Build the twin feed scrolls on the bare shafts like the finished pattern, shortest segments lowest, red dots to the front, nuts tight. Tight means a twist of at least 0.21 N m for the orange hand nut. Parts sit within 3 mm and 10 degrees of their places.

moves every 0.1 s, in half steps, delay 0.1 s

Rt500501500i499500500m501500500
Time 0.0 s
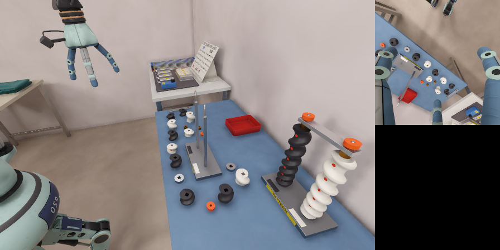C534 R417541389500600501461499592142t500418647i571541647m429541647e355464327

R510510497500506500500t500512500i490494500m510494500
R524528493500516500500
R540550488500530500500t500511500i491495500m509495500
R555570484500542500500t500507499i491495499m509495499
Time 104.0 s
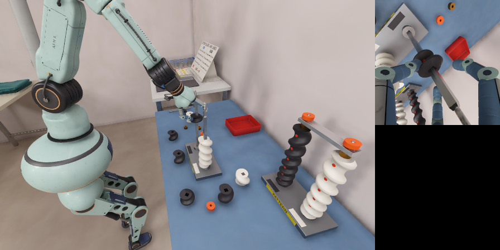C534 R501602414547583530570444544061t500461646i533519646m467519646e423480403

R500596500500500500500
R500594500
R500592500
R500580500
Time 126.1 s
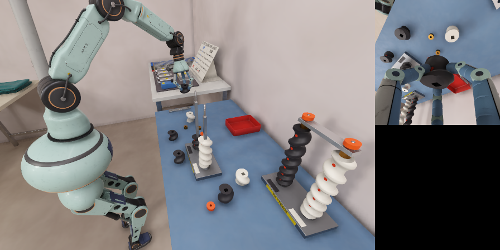C534 R488590478513597481588498548034t500478645i522513646m476514646e419488437

R525428411497498499500
R524428410497498499500
R523432408497498499500
R524436407
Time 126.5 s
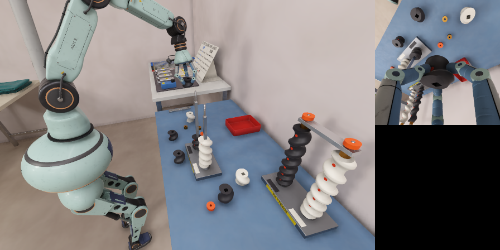C534 R493574458514597480587498550034t500478645i522513646m476514646e414480425

R526440406497498499500
R525442404
R526450401497498499500
R528456398t500506498i487495495m514495495
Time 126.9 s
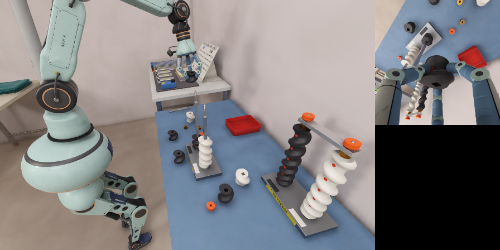C534 R498561437515597480586497551034t500478645i522513646m477514646e411475416

R527476403496498498500
R524494410
R517512430
R514522452
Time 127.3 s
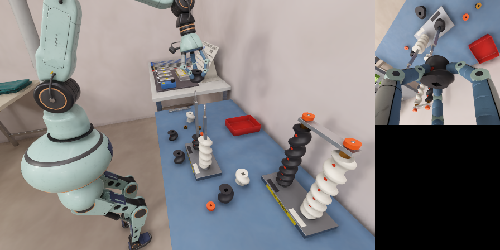C534 R504557416516596479585497552034t500478646i522513646m477514646e411474411

R506520475
hold
R500500500
hold
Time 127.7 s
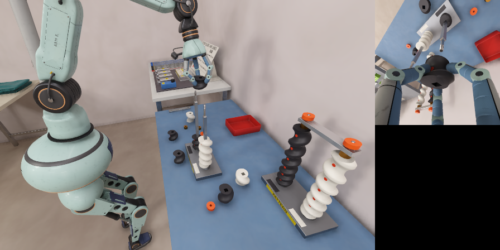C534 R505560411516596479585497552034t500478646i522513646m477514646e412475410

hold
R493502504495498496500
R484506509492498491500
R477510516488496488500
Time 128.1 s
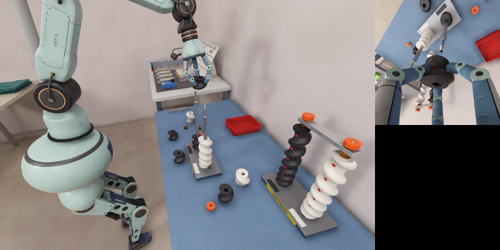C534 R504561412520595476585496553034t500478646i522513646m477514646e409474411

R474514520487496486500
R481518516489498490500
R489520509494498494500
R495524503
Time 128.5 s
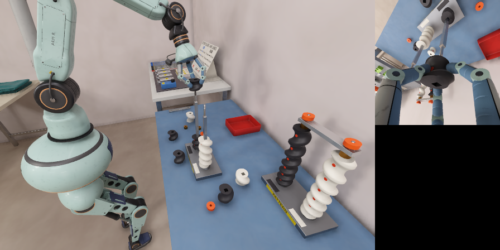C534 R500565415527591469583494555034t500478646i522513646m477514646e406472412

R498530501500500500500
R499540498
R500546500
R500546500t500505498i486496495m515495494
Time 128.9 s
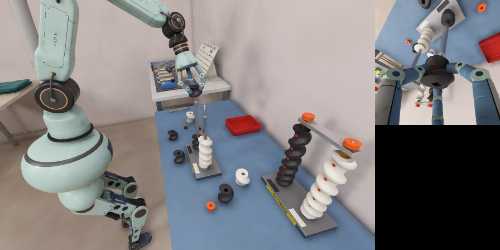C534 R500573415527591469583494555034t500478646i522513646m477514646e409474413

R500542500
R501536502
R501530502t500504498i488496495m513495494
R504524502t500502499i494498498m506498498
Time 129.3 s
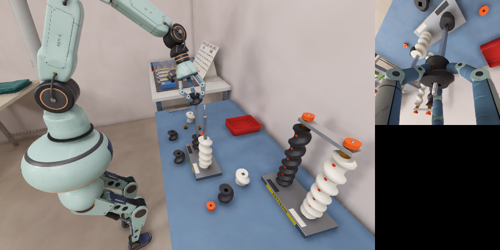C534 R500581415527591469583495555034t500478646i522513646m477514646e412476414

R507520505t500499500i500501500m499500500
R509518507t500498500i502502500m498502500
R510514506t500497500i504504500m496503500
R510514506t500488500i511507501m490507501
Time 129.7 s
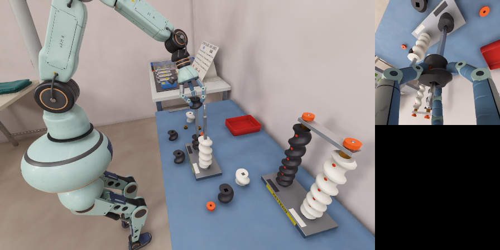C534 R501585416527591469583495555041t500472647i524514646m475515646e415477415

R510514506502500499500t500488500i510506501m492505501
R509512504508498498500t500489499i507504500
R504506500513498495500t500493499i502501500m498501500
R498500497521496492500
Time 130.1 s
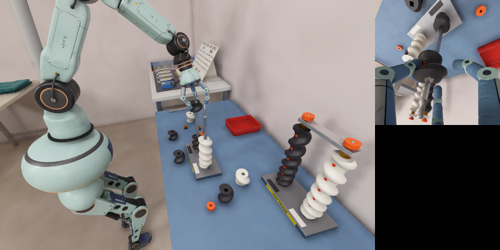C534 R503588417529592474583490555063t500458646i533519646m467519647e416478415

R496498498530494492500t500499500
R495496496533494490500t500501500
R496496493535494489500t500502501
R496496493535494489500t500503501
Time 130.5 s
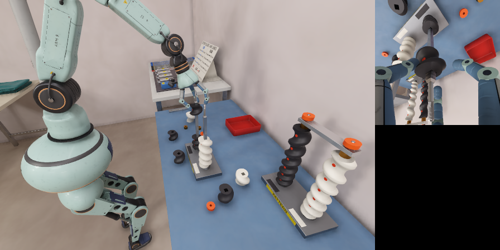C534 R502587416537593497579471554064t500457646i533519647m467519646e411474410

R496496493533494490500t500504501
R495498491531494489500t500504500
R495502491531494489500t500504500
R499516494527494491500t500504499
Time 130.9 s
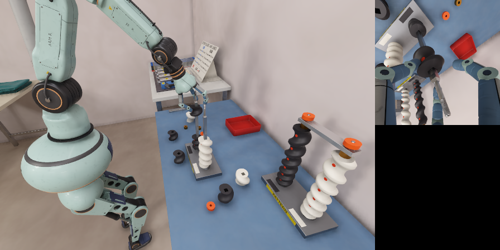C534 R501586415544588519573452548062t500460647i533519647m467519646e408472405

R501536497521496492500
R502558499513498495500
R500578500t500502500
R500588500502498499500
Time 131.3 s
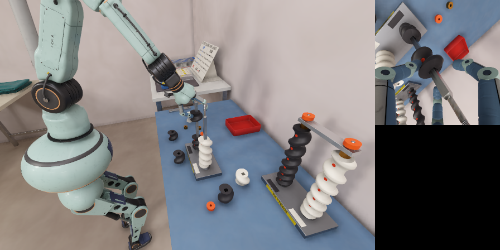C534 R501598414547583529571445544061t500462646i533519647m467519646e418477403

R500590500
R500580500
R500564500
R501544502
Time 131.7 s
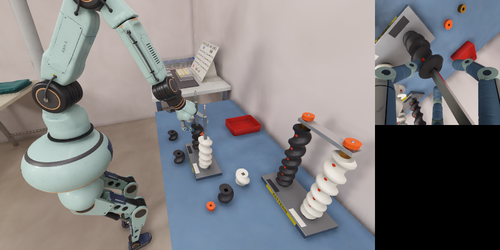C534 R501616414547583529570445545061t500462647i533519647m467519646e431486403

R501528502
R500512500
R500504500
Rt500501499
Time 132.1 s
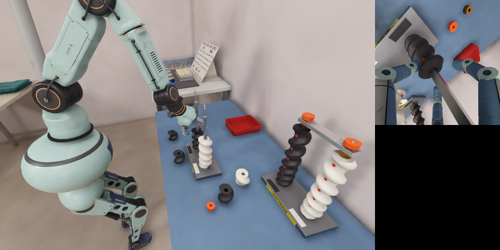C534 R501620414547583529570444545060t500462647i533519647m467519646e434489403

hold
hold
R497498499t500494500i505503500m495503500
R494496497t500493500
R493496495
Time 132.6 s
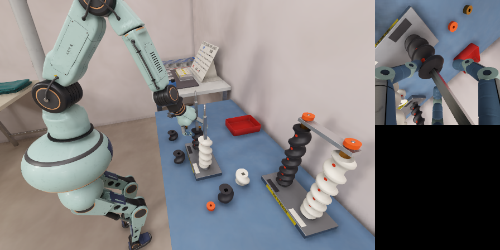C534 R501620414547583529570444545065t500460646i535520647m465520646e433488403

R493496495
R493496495t500500501
R494496497
R496498498
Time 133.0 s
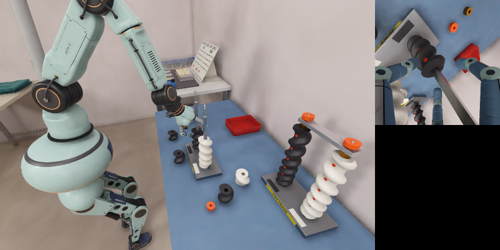C534 R499619413547583529570444545072t500456647i538522646m462522646e432487402

hold
hold
hold
R491486493
R481470488
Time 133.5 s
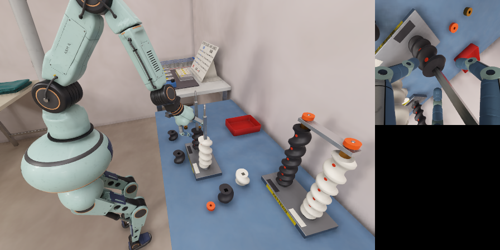C534 R499618413547583529570444545072t500456647i538522646m462522646e431486402

R471450482
R465438479
R460430479498500504500
R460432484494500510500t500502499i499499500m501499500
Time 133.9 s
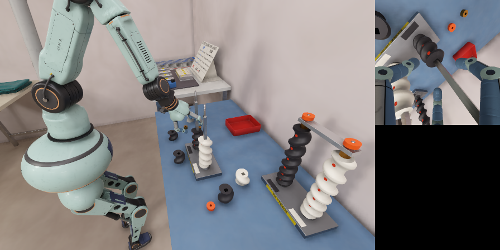C534 R492607409547583529570445544072t500456647i538522646m462522646e418477401

R464448498487498517500t500501499
R469464511483498522500
R473472518482498524500
R472488531478498529500
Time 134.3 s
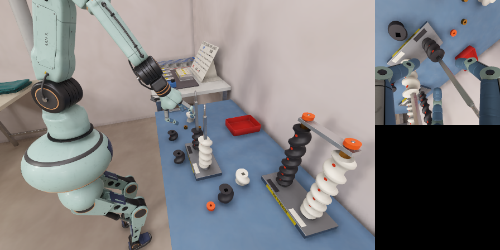C534 R484596409536591522576458550070t500457646i537521647m463521646e405471404

R468504544475496533500
R466520557476496530500
R462538569477496525500
R461556576481494516500
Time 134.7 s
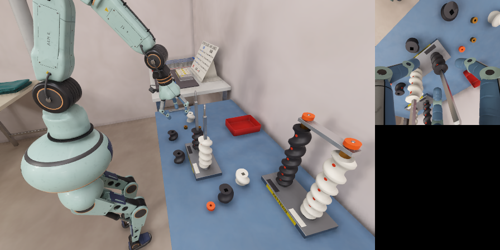C534 R476598420514599506581485557070t500457646i537521647m463521646e408473410

R461568576485492506500
R464578572486494499500
R470586568483494494500
R478588562483496494500
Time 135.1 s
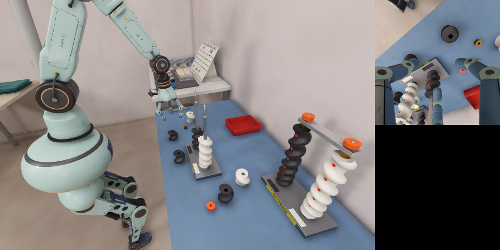C534 R468614436510599493579496562070t500457646i537521647m463521646e417481423

R485588550486498496500
R491582536492498498500
R496566521496498498500
R499542510
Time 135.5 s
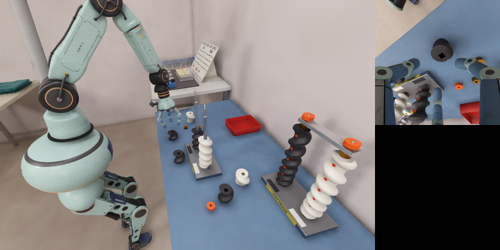C534 R465633445513598484577501564070t500457646i537521647m463521646e426493435

R500520504
hold
hold
hold
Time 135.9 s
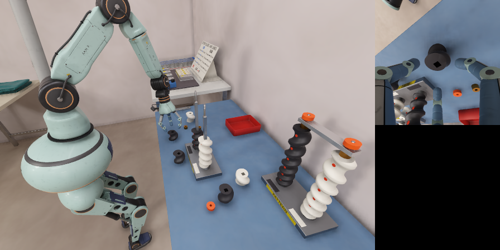C534 R465637446513598484577500564070t500457646i537521647m463521646e428495437

hold
R501510497500504500500
R501520495500508500500
R502528496500508500500
R502534499500506500500
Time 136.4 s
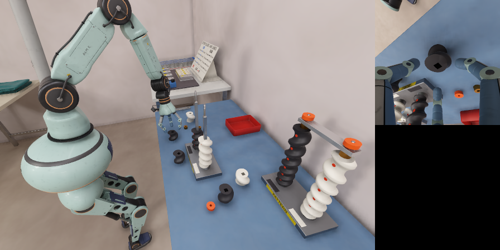C534 R465640445513598483579500561070t500457646i537521647m463521646e430498438

R501536502
R501534502t500504500i496498500m504498500
R501526502
R500520500t500504500i496498500m504498500
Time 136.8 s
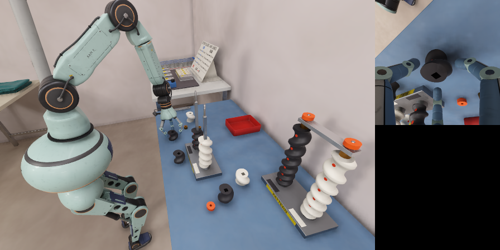C534 R466647445512598483580500560067t500459646i536520647m464521647e434503440

R500512500t500504500i496498500m504498500
Rt500504500i496497500m504497500
Rt500504500i496497500m504497500
Rt500504500i496497500m504497500
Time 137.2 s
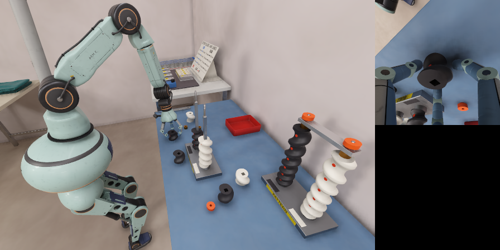C534 R466649445512598483580500560056t500464646i531518647m469518647e434505441

Rt500504500i496498500m504498500
Rt500504500i496498500m504498500
Rt500504500i496498500m504498500
Rt500504500i496498500m504498500
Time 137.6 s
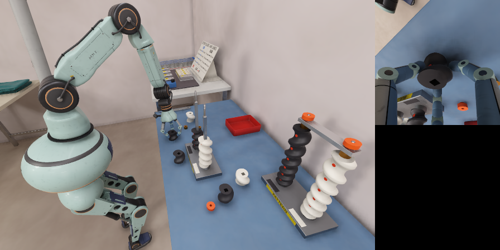C534 R466649445512598483580500560046t500468646i527515647m473515647e434504441

Rt500504500i495498500m504498500
Rt500499500i498499499m501499499
Rt500503499i493496497m507496497
Rt500507497i489493495m512493495
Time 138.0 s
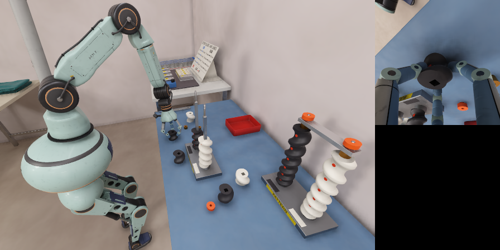C534 R466649445512598483580500560043t500470646i525514647m475514647e434504441

Rt500511496i486492494m514493494
R500488500t500509497m513494495
R499472498
R499452494
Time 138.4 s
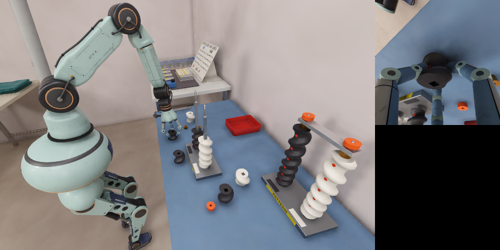C534 R466647446513598483580500560037t500473645i523513646m478512645e433502440

R499432487500502500500
R503410477
R506398471498504501500
R512394465
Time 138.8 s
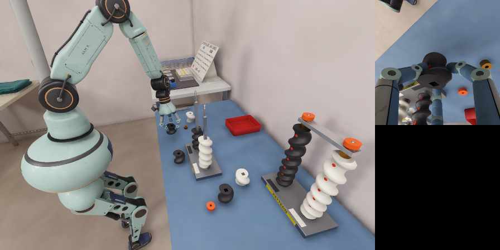C534 R466631442513598483581499559037t500473645i523513646m478512645e424488431

R519392461497504499500
R524390458497504499500
R527392459497504499500
R531394458497504499500
